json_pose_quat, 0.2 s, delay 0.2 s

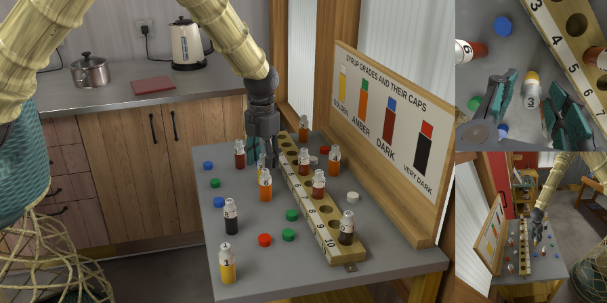R 681 -409 937, 0 0 -100, 25 -97 -1, 50. Base. Camera 126 -1179 1497, 44 76 -49, 84 -53 -7
{"arm": {"position": [0.681, -0.409, 0.937], "rotation": [0.003, -0.992, -0.127, 0.002], "gripper": 0.050}, "base": [0.000, 0.000, 0.000]}

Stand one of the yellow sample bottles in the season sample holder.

{"arm": {"position": [0.680, -0.409, 0.931], "rotation": [0.003, -0.992, -0.127, 0.001]}}
